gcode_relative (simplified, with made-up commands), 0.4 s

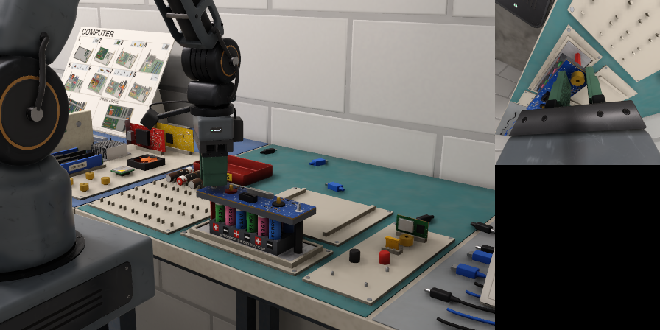R 445 16 900, -1 0 -100, 70 72 0, 28. Base. Camera -319 -603 1213, 78 56 -29, 58 -81 -1

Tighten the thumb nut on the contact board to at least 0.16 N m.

G91 G1 X-0.2 Y0.1 Z0.1 A-0.1 B0.1 C1.4 S0.2
